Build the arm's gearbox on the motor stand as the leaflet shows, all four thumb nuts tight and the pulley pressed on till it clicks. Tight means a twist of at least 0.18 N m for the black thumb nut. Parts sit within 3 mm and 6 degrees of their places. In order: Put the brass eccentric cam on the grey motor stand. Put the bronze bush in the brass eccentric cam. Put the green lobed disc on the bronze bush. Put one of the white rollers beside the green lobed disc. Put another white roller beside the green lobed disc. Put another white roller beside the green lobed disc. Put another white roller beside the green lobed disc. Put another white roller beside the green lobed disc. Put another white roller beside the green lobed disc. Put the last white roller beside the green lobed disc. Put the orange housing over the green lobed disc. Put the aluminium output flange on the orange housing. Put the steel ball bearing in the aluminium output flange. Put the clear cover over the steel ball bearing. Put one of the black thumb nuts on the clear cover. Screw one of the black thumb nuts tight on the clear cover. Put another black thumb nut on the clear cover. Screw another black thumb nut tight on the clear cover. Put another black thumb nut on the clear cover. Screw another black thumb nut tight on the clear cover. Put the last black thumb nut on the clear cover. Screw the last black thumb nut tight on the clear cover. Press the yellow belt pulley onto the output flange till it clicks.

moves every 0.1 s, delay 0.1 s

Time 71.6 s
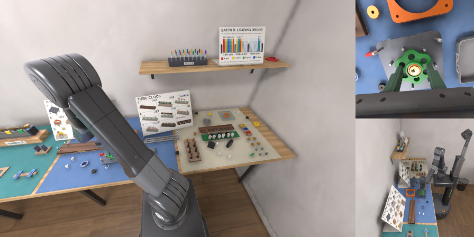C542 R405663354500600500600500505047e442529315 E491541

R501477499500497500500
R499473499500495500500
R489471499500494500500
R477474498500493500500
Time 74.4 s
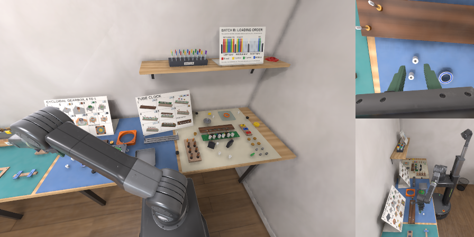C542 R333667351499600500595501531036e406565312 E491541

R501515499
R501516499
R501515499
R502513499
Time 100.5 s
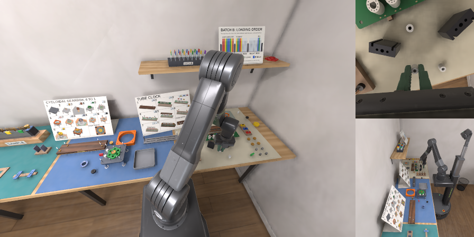C542 R568667367499600500599501488014e525528338 E491541

R488456499
R479461500
R467474499
R458486498
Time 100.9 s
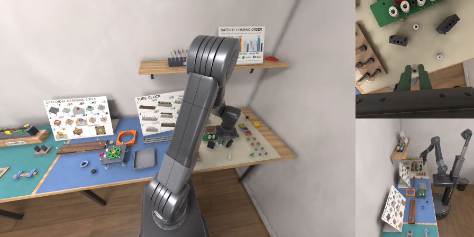C542 R568649362500600500599500487014e520519322 E491541

R454493498
R453496499
R452497500
R452498500
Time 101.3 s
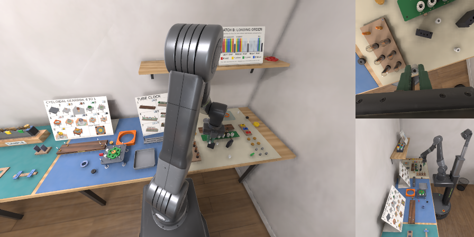C542 R548646362500600500599500487014e509515317 E491541

R452499499501499500500
R451499499500498501500
R451499501500498501500
R452500502500498501500
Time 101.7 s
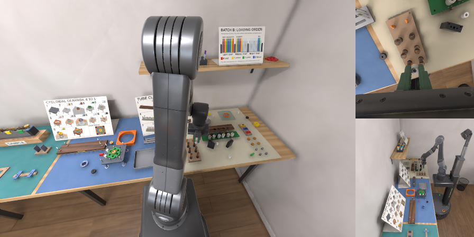C542 R527645362500600500599500489014e500512312 E491541

R452500502500497501500
R452500502500497501500
R452500502500497501500
R453500501501497501500
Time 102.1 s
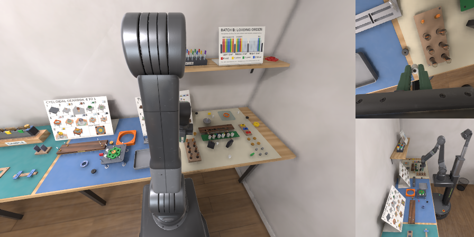C542 R506645363500600500600500493014e493512309 E491541

R454500500501497501500
R454499501500498501500
R453500502500498501500
R453501502500497501500
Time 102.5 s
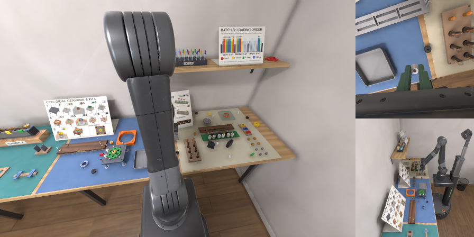C542 R486645363500600500600500497014e486512308 E491541

R452502502500497501500
R452502501500497501500
R451501501500497501500
R451501502
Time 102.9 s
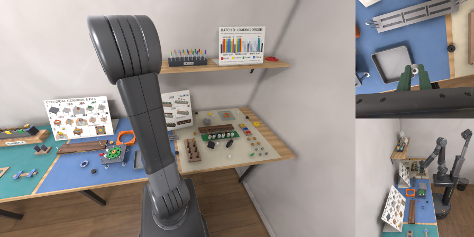C542 R465646363500600500600500501014e479513310 E491541

R450501502500498501500
R450501502500497501500
R451501502500497500500
R452501503500497500500
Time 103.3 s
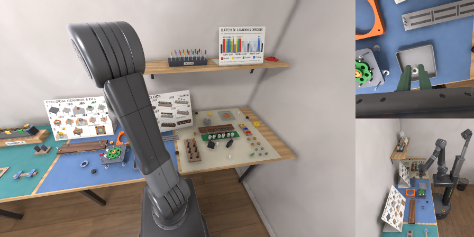C542 R443647364500600500600500505014e468516312 E491541

R452501503500497501500
R453502502499497501500
R453502501500497501500
R453501501500498501500
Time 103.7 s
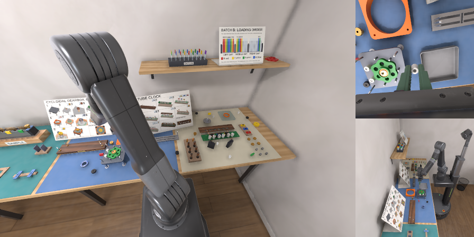C542 R422647365500600500600500509014e457521315 E491541

R453502500500498501500
R456506500500498501500
R469513500500498501500
R484519500
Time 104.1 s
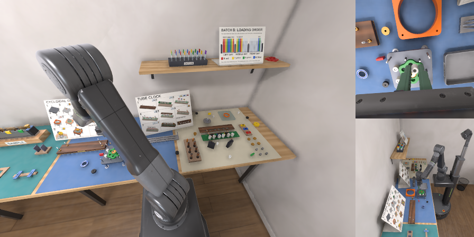C542 R402650365500600500599500512014e446527317 E491541

R494519499
R499515498
R501508498
hold
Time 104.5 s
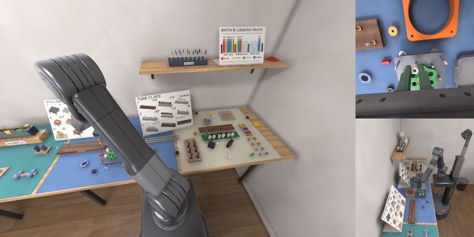C542 R393658368499600500599501513014e435530323 E491541

hold
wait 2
R502500500
R503499500
hold
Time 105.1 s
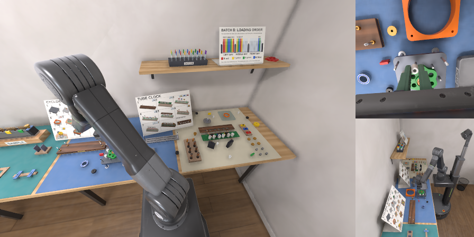C542 R400658365499600500599501513014e442530319 E491541

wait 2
R502500499
hold
R502499500
R502499500
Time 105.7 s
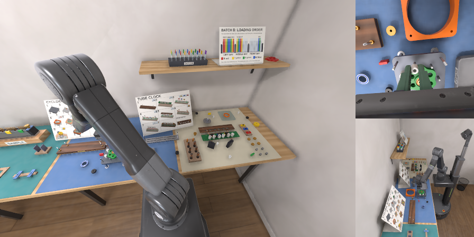C542 R393658368499600500599501513014e436530323 E491541

R502500499
R501501499
R501502500
R501502500
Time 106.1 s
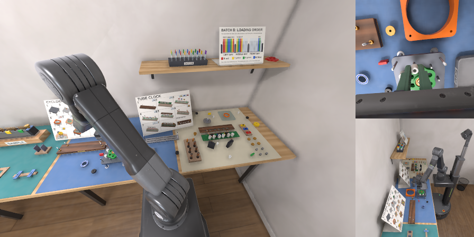C542 R394658368499600500599501513014e435530323 E491541

R501502499
R501502499
R501503499
R501503499
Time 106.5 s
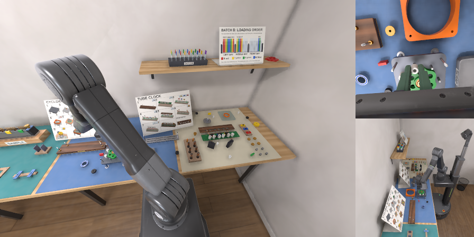C542 R394659368499600500599501514014e435531323 E491541

R502503499
R502503499
R502503499
R502503499
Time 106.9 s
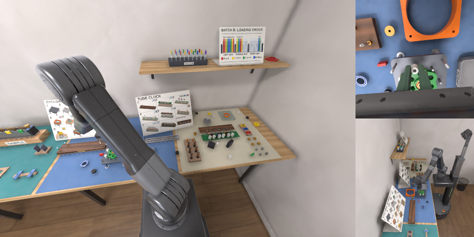C542 R394661368499600500599501513014e434531324 E491541

R502503499
R502502499
R502502499
R502503498
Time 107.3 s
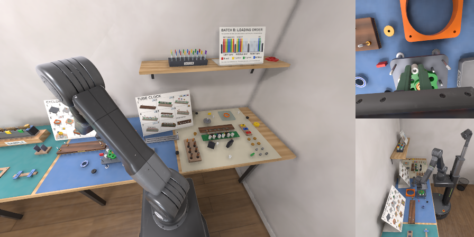C542 R394662368499600500599501513014e434532324 E491541

hold
hold
hold
R501499499500500500500
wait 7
R501499499500500500515
R501499499500500500512
hold
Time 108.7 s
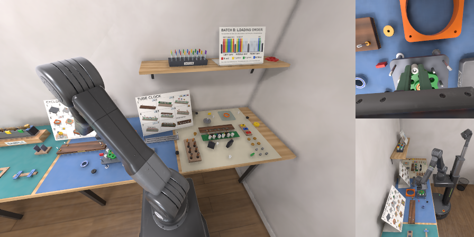C542 R393663368499600500599501513014e433532324 E491541

hold
hold
hold
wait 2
R501493500
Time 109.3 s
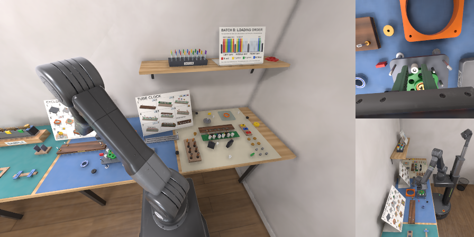C542 R393663368499600500599501513026e433532324 E491541

R502486500500500499500
R502479499
R503473498
R513468498
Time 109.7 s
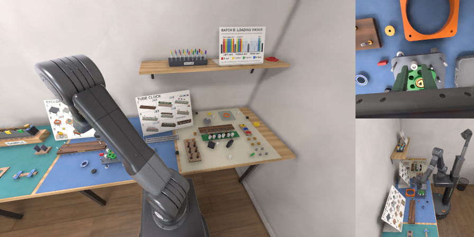C542 R394656368500600500599500513026e438528321 E491541

R525469499499501500500
R536480499
R543492498500501499500
R546498497500502499500
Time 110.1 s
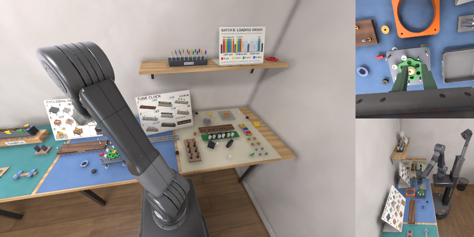C542 R412646364500600500599500512026e456521314 E491541

R547499497500502500500
R547500498500502500500
R548501498500502500500
R547501499500502499500
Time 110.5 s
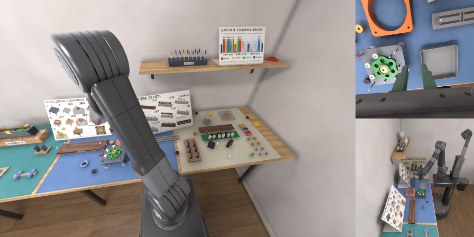C542 R432646363500600500600500509026e467517312 E491541

R546500499500502499500
R545501498500502500500
R546501497500502500500
R547501497500502499500
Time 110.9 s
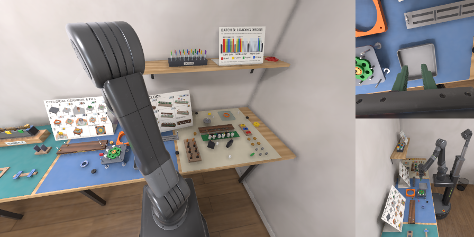C542 R453646363499600499600501506026e476514310 E491541

R548501497500502499500
R548500498501502499500
R547499498501502499500
R546499498500502500500
